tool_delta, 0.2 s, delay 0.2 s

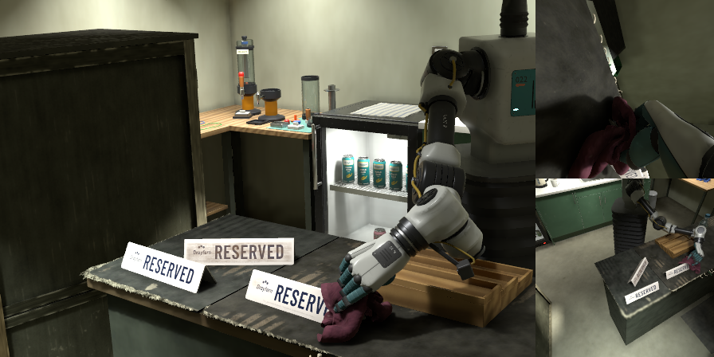R 118 559 1215, -49 76 42, -65 -1 -76, 19, tips 12 25 124, 14 75 125, 6 45 64, -10 42 57, -22 41 52. Base. Camera 600, -1 26 97, 100 5 0

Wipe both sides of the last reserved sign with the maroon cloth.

R456498545500500499484t504509499i503486498m500499502r500500501l500499502 B500500500
